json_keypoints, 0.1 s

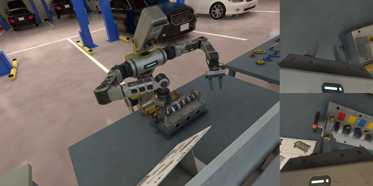R 409 -146 160, 0 0 -100, -48 87 0, 22. L 428 294 126, 44 -25 -87, -50 -87 0, 50. Base. Camera 912 -536 758, -73 38 -57, 54 83 -14
{"right": {"points": [408.8, -146.2, 279.7, 419.4, -164.6, 159.7, 399.1, -127.8, 159.6]}, "left": {"points": [375.8, 324.0, 230.4, 410.7, 264.2, 126.3, 445.4, 324.8, 126.6]}, "base": [0.0, 0.0, 0.000]}

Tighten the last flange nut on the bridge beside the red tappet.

{"right": {"points": [409.6, -145.0, 279.6, 414.6, -154.5, 159.6, 404.4, -137.2, 159.5]}, "left": {"points": [375.8, 324.0, 230.3, 410.7, 264.2, 126.2, 445.5, 324.8, 126.5]}}
